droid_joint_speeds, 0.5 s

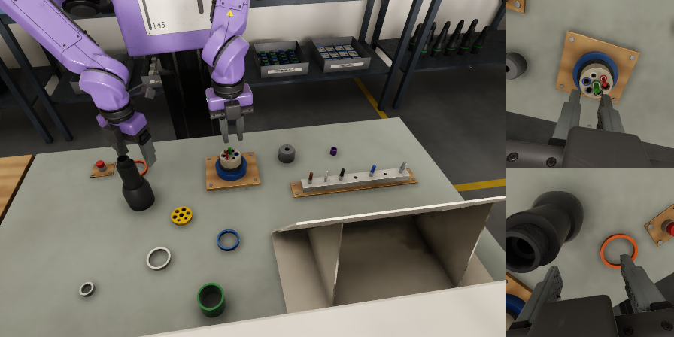R joints 134 24 30 113 -43 -54 102, 456 -166 91, 0 0 -100, -58 -82 0, 74. L joints 143 -9 22 100 3 -49 43, 481 71 127, 0 0 -100, 0 -100 0, 24. Torso joints 735. Base. Camera 1044 -5 601, -67 15 -72, 23 97 -2

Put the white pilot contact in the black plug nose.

[0.00, 0.00, 0.00, 0.00, 0.00, 0.00, 0.00, 0.21, -0.13, 0.33, -0.26, -0.26, -0.07, -0.23, -0.29, 0.74, 0.000, 0.000, 0.000, 0.000]
